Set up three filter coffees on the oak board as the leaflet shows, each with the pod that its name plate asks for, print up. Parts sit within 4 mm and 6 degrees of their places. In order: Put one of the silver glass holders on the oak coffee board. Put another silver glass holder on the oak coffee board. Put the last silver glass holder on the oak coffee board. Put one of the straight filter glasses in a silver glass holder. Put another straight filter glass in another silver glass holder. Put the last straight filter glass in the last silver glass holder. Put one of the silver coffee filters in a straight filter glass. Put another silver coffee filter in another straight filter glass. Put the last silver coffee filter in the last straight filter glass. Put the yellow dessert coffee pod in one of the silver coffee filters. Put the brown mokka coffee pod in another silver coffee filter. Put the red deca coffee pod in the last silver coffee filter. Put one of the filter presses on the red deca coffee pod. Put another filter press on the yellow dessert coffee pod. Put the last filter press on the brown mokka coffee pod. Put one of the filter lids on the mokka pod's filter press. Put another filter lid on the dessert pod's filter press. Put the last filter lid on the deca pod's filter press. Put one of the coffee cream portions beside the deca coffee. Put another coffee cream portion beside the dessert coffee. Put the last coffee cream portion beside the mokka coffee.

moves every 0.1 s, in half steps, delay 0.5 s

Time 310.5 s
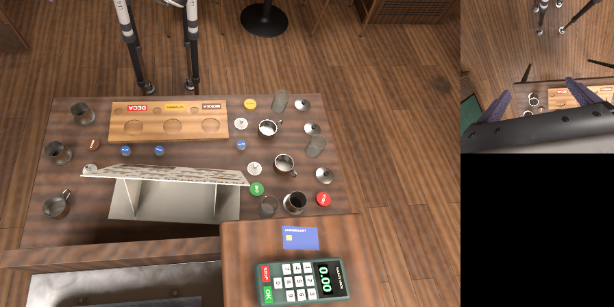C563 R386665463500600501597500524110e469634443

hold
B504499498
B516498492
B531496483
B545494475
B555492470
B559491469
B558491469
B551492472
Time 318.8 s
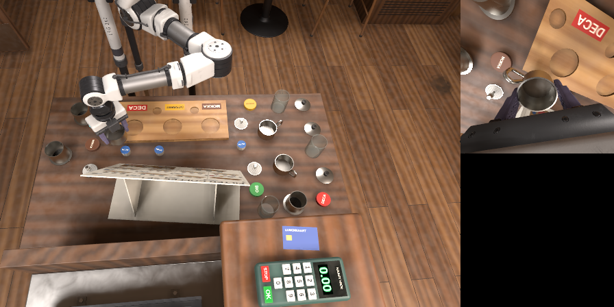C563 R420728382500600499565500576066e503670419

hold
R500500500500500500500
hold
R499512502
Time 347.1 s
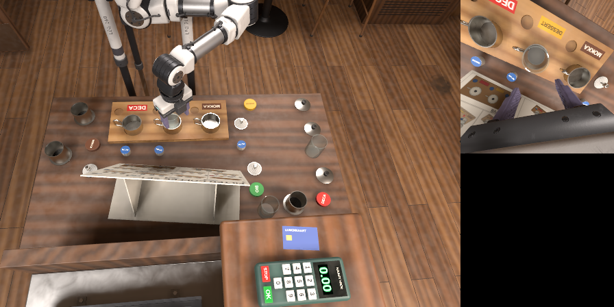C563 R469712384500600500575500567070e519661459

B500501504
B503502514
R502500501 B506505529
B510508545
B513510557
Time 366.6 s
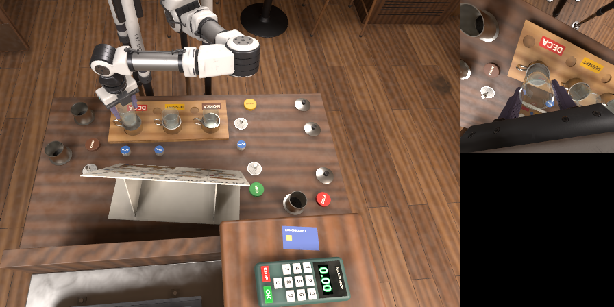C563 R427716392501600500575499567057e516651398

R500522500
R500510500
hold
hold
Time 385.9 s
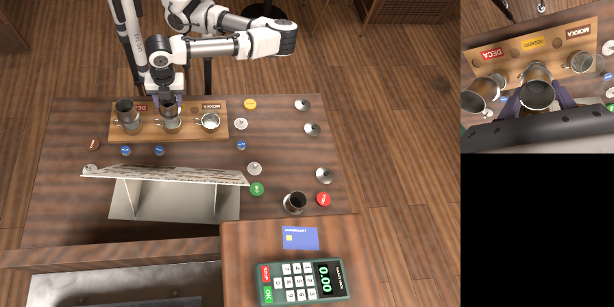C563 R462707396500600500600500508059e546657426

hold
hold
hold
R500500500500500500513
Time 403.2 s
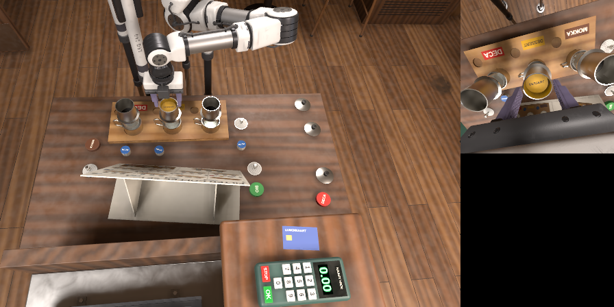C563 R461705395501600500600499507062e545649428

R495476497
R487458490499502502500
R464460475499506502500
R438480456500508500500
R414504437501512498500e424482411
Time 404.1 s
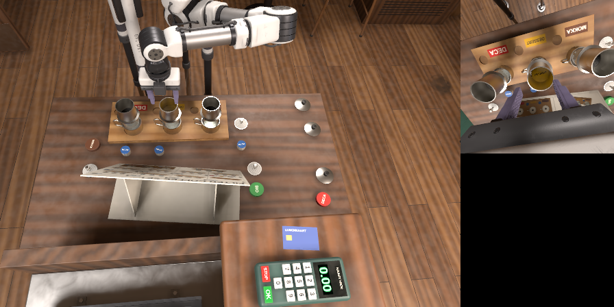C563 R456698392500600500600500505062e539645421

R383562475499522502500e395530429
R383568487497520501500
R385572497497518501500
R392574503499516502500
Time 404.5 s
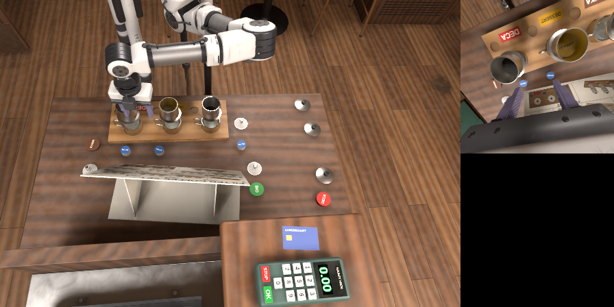C563 R438703380500600501600500495062e524645406

R403576505499514502500e408538468
R434568504499510502500
R464554503
R488532500
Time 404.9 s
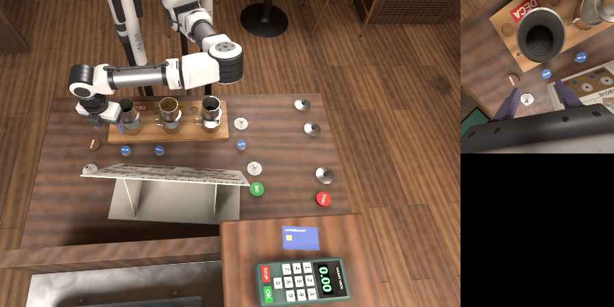C563 R411717374501600500597499478070e497653387

hold
hold
R500500500
R500502500
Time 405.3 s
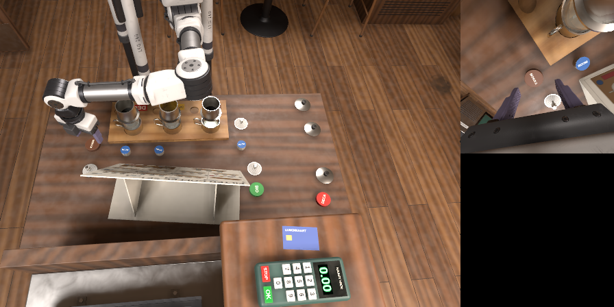C563 R395730374501600500595499470070e484659383

R500512500
R502522501
R503532499
R501536498500500500488
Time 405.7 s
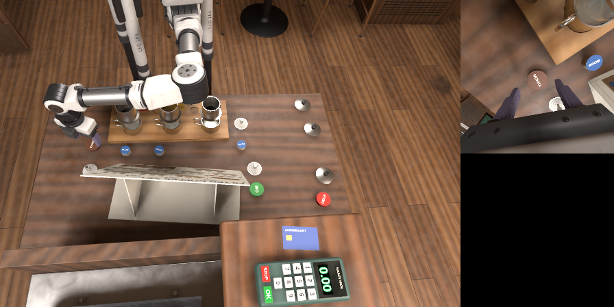C563 R393734375500600500595500469070e482662382

R500532500
R500522500
R500512500
hold
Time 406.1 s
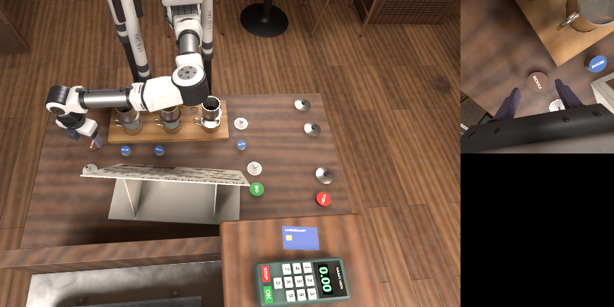C563 R393737375500600500595500469070e482663382

hold
R500500500500500500484
hold
hold
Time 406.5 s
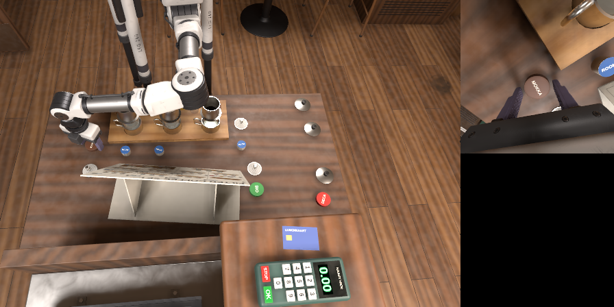C563 R393743375500600500595500469058e482667382

hold
R500500500500500500494
hold
hold
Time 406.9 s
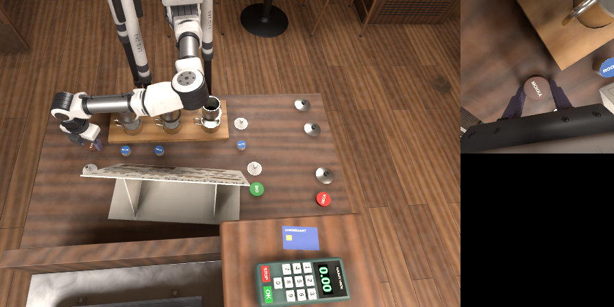C563 R393744375500600500595500469048e482667381

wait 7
R505476498e505480503
R513450498e517464507
R538432489
R567426483500498500500
R592428476
R604434474501496498500e594462537
R613440472501496498500e594466544
R615444471501496498500e591470550
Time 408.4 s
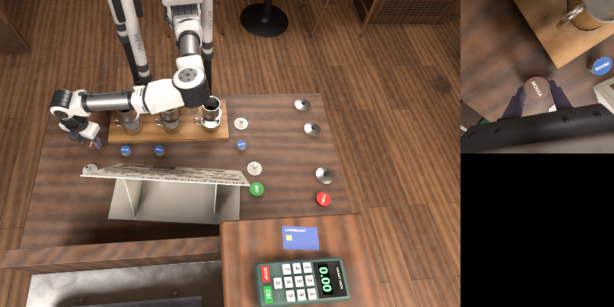C563 R395737374500600500595500469048e486662383

R618448477501496498500e590476556
R618450486501494498500
R619452501
R619454512500496500500e586484579
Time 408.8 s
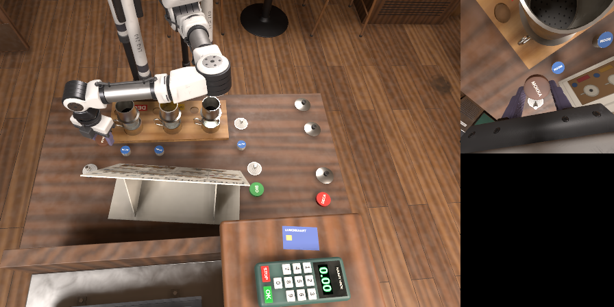C563 R415722369500600500596500471048e505654390

R619458529500494500500e585484589
R616462543501494498500e580492594
R610468558501496498500e575496602
R604472568501496498500e570498611
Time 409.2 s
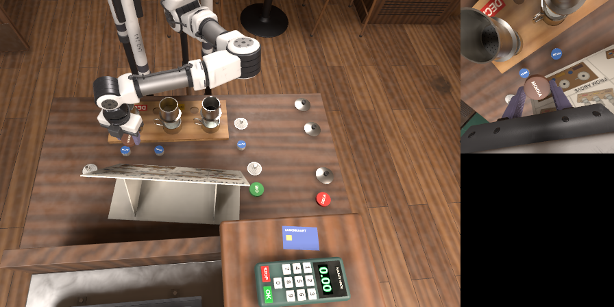C563 R436713365500600500597500474048e520651400

R603474579501496498500e564506619
R599478581501496498500e558512625
R594486581
R587494574503496499500
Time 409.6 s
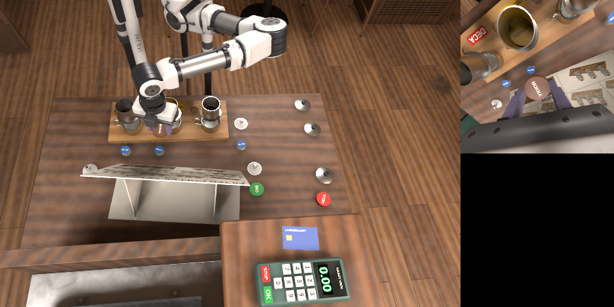C563 R461703370500600500598500478048e538649418

R560510552
R534522529
R513520510
hold
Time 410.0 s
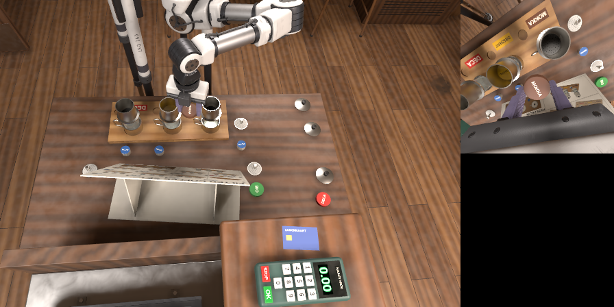C563 R482698386500600499598500481048e552650443

hold
R500500500
R500502500
R500512500
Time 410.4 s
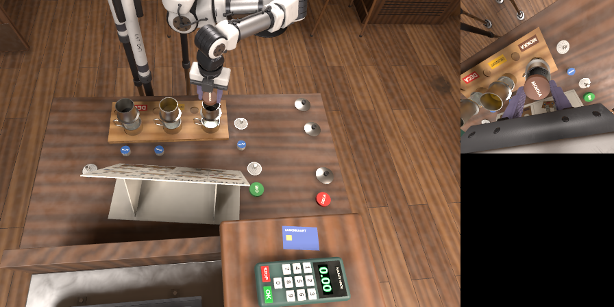C563 R496699398500600500598500482048e558656462

R500522500
R500526500e502508504
R499522502e502504505
hold
hold
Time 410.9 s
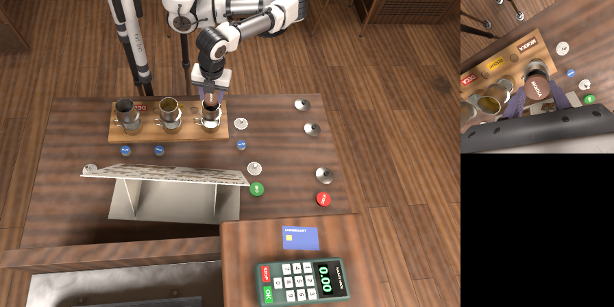C563 R496700398500600500598500482048e558657462

R501500498
hold
R500500500500500500514
hold
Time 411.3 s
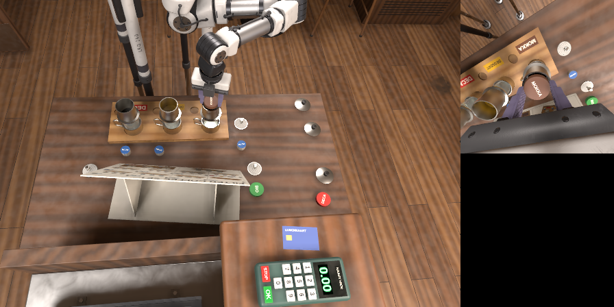C563 R496705398500600500598500482048e558658462

hold
hold
hold
hold
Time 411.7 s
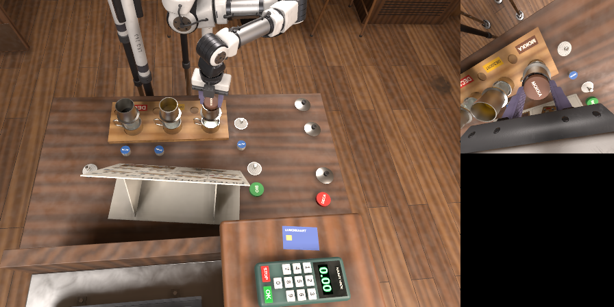C563 R496705398500600500598500482048e558658462

hold
hold
hold
R504484498
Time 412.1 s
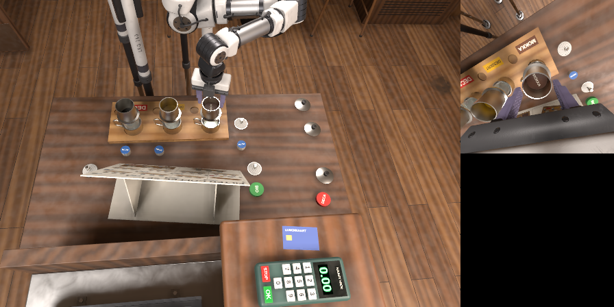C563 R496705398500600500598500482062e558658462

R510470490
R530468476
R548476460
R562486448e496482502
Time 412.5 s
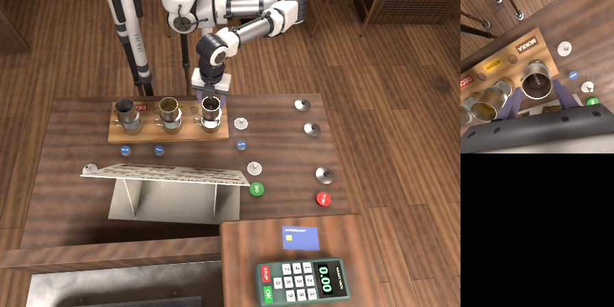C563 R496705398500600500598500482062e558658462

R565492442e492464502
R556494454e494476499
R539496467e498494495
R522500482
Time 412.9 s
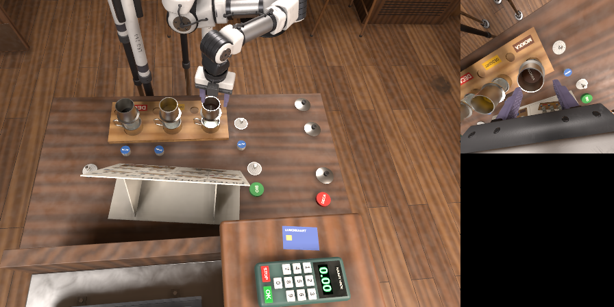C563 R500700394500600500598500482062e558657462

hold
hold
hold
B503503500
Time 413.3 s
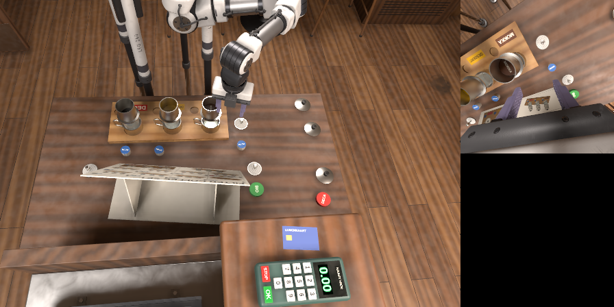C563 R512698384500600500598500482062e557653462

B511510500
B521520500
B531528501
B535532501
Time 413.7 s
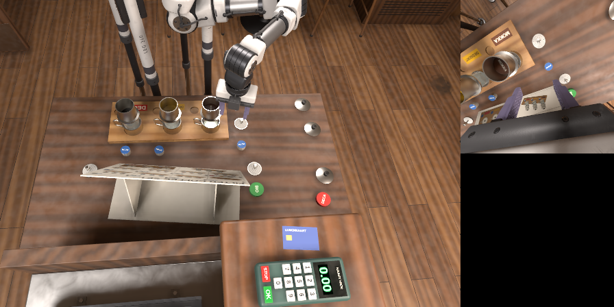C563 R514698383500600500598500482062e557653461

B535531501
B529526500
B519518500
hold
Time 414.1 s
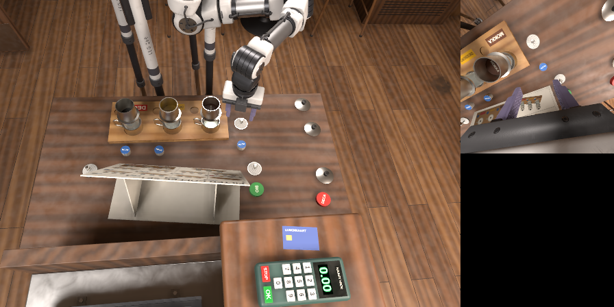C563 R524698380500600500598500482062e567653458

hold
hold
hold
hold
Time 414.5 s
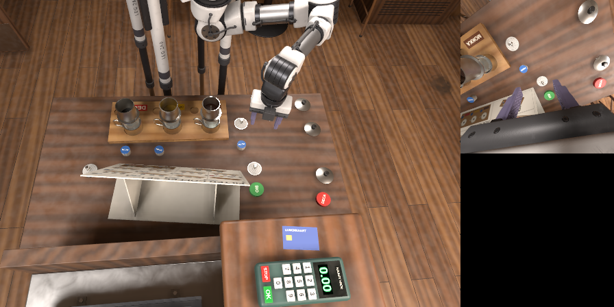C563 R541698374500600500598500482062e583653453

hold
hold
R518510485
R540522465
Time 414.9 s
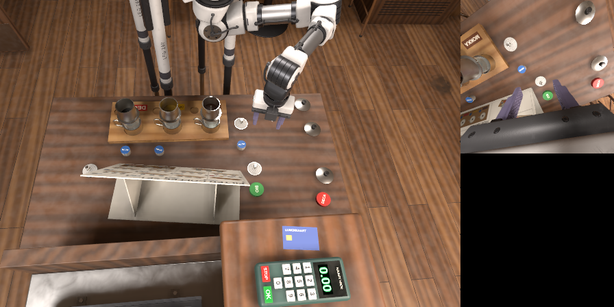C563 R540698375500600500598500482062e583653453

R565536447
R581544433e502528471
R592550423e499528461
R595552421498500499508e497526457
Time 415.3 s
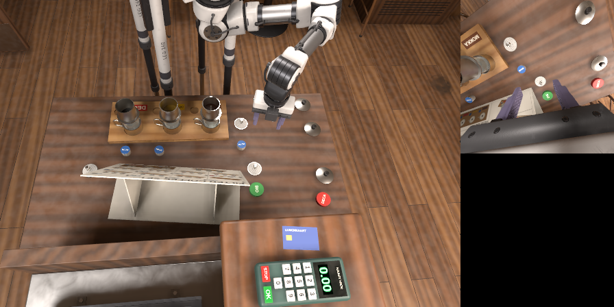C563 R541699374500600500598500482062e583654452

R595552421
R596552419498500499500
R596554419e485530434
R595556421e479530431
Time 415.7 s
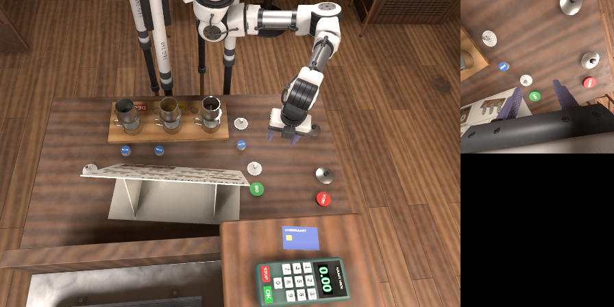C563 R557707361500600501598500482062e583659446

R591556425e474534428
R580558432e470532428
R556554454e475524447
R531546474
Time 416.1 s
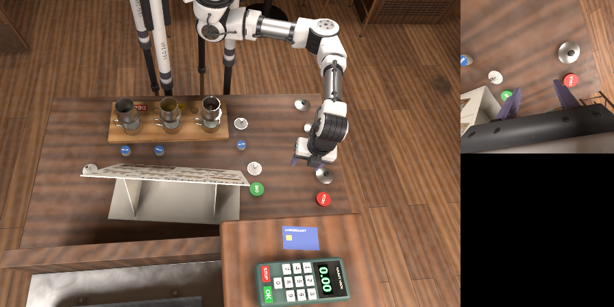C563 R575717346499600501598501482070e582665437

R513526489
hold
hold
hold
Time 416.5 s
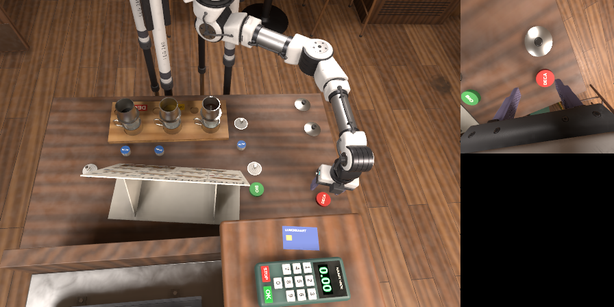C563 R593731331500600501598501482070e575672419

R500512500
R500524500
R500536500
R501540498499500502488
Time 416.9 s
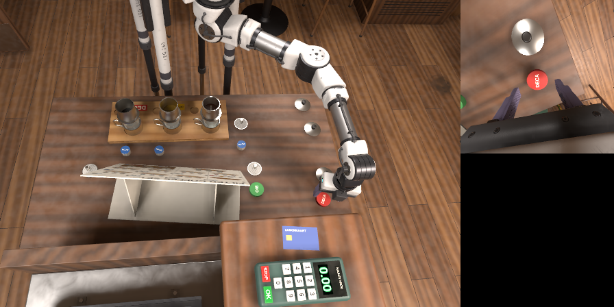C563 R595734330500600500598500482070e575674418

R501534498
R500524500
hold
hold
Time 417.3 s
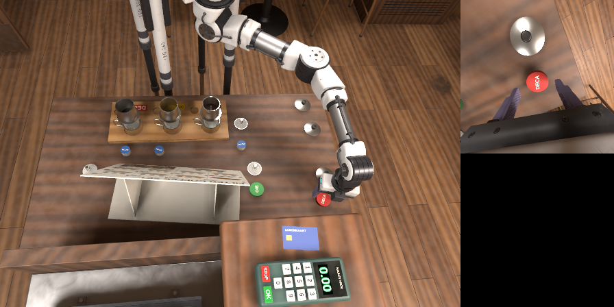C563 R595738330500600500598500482070e575677418

R500500500
R500500500500500500484
hold
hold
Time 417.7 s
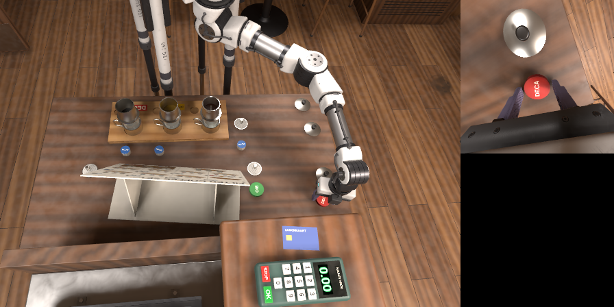C563 R595744330499600500598500482058e575680418

hold
R500500500500500500494
hold
hold
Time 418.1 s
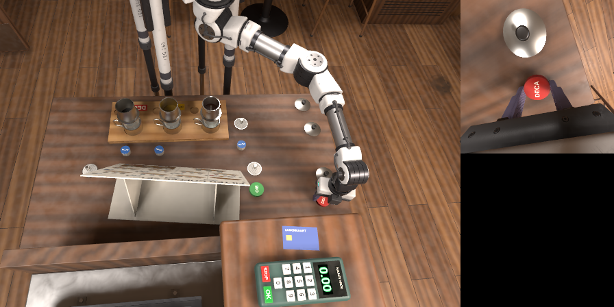C563 R595744330500600500598500482048e575680418

R495482502
R485464506
R459454516
R429458529e520470541
R403462537e521470544
R389462543e518474542
R383464544502500501500e513478535
R382466546e508478523
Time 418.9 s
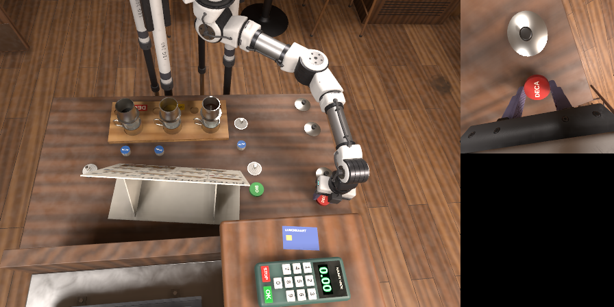C563 R593739330500600500598500482048e576677421

R380466545
R380466545
R379468544e496480495
R380468545e493474489
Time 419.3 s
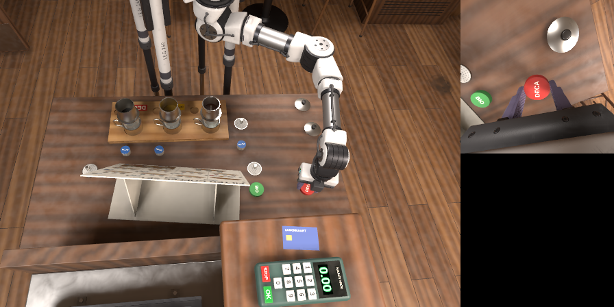C563 R572731338500600499598500482048e580671429

R380466542e491476483
R379466544e485476473
R379468544e482476467
R380468545e475472458
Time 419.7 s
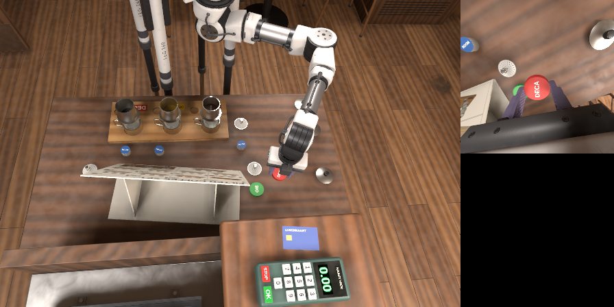C563 R551724346500600499598500482048e581669432

R380466545e469472450
R380468545e465468448
R379468544
R379466544
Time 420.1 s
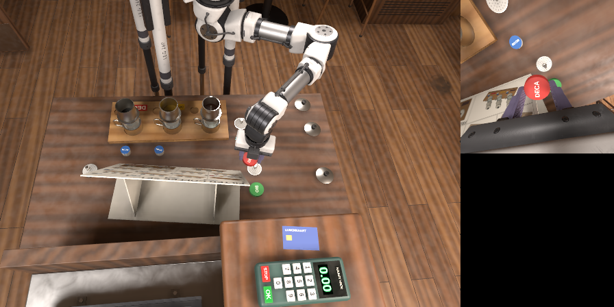C563 R523716356500600499598500482048e578662427

R380466545
R381466543e431458436
R381468543e423454438
R380466545e414476428
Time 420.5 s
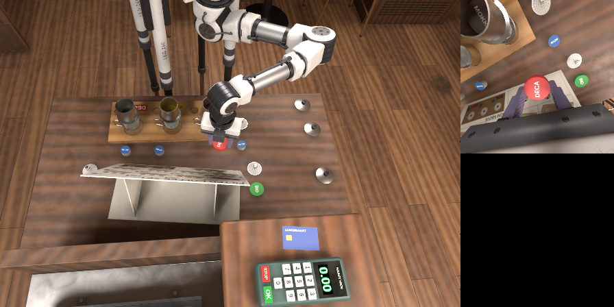C563 R501710364500600499598500482048e573657419

R380466545e407494424
R381468543
R381472543e390496435
R382478546e385504439
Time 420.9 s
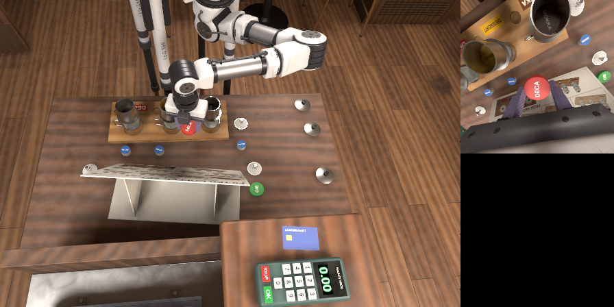C563 R474702375500600500598500483048e556646403

R391496542e392498455
R408510533
R442526522499502502500
R473534510
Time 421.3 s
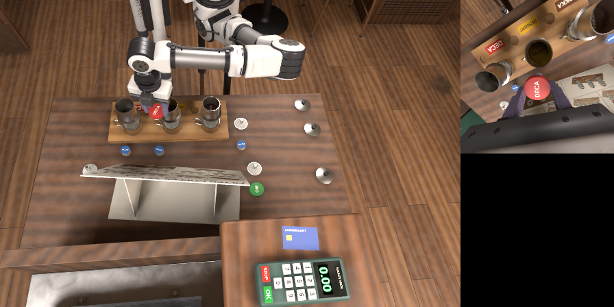C563 R452696383500600500598500483048e541644391

R495526502
hold
hold
hold
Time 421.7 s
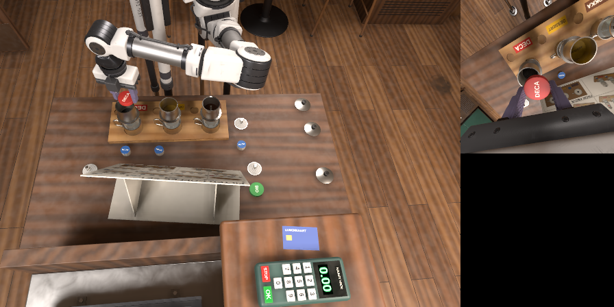C563 R429695391501600500598499483048e518643381

R504514500
R507526499
R506528501
R502524501
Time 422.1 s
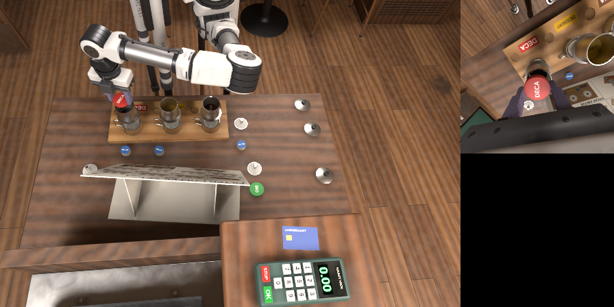C563 R426699392500600499598500482048e515645380

R500514500
hold
R500500500
hold
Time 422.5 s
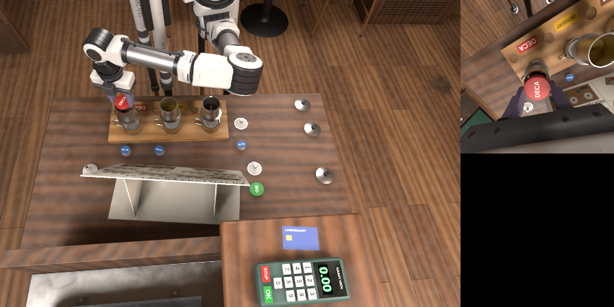C563 R427703392500600499598500482048e516646380

R500500500500500500514
hold
hold
hold
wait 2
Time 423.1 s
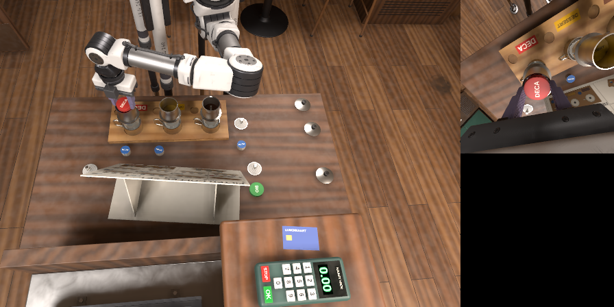C563 R427705392500600499598500482048e516648379

hold
hold
hold
hold
R498486492
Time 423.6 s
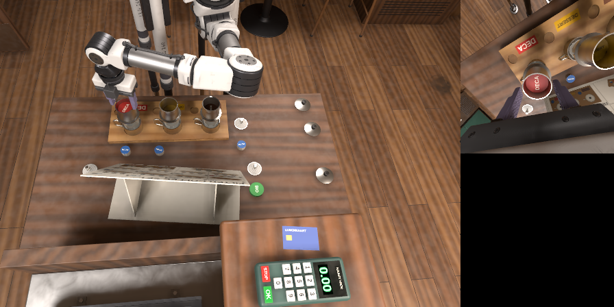C563 R427705392500600499598500482062e516648379

R496474482
R491482456e497494501
R486500428e490504497
R476518404e481520489
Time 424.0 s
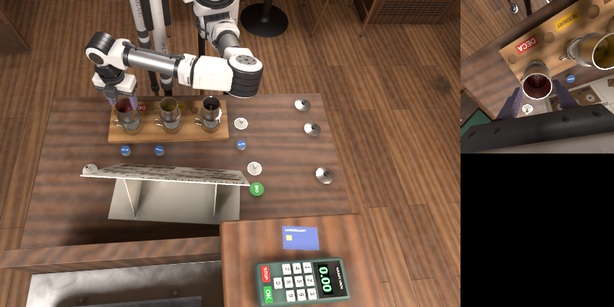C563 R427705392500600499598500482062e516648379

R468530394e468530484
R451542399500500500500e449534480
R437550409500500500472e430534481
R421556425499500502500e418538483
